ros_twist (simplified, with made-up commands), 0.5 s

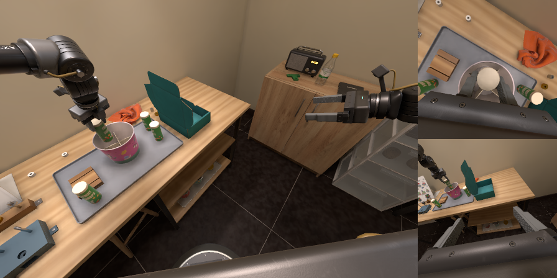R 480 -392 311, 59 67 -44, 72 -69 -8, 110. L 633 373 189, 18 30 -94, 86 -52 0, 43. Base. Camera 128 -11 617, 65 -8 -75, -13 -99 0

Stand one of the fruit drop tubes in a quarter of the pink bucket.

right_twist: {linear: {x: 0.000, y: 0.000, z: 0.000}, angular: {x: 0.00, y: 0.00, z: 0.00}}
right_gripper: {position: 0.110}
left_twist: {linear: {x: -0.004, y: -0.008, z: -0.145}, angular: {x: 0.00, y: 0.00, z: 0.00}}
left_gripper: {position: 0.058}
cmd_vel: {linear: {x: 0.000, y: 0.000}, angular: {z: 0.000}}
